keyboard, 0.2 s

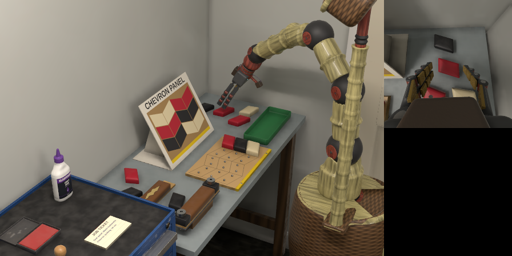R 155 1194 2404, -43 88 22, 46 0 89, 85. Camera 1268, 0 49 87, 100 0 0

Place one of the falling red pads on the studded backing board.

> a2 f7 w6
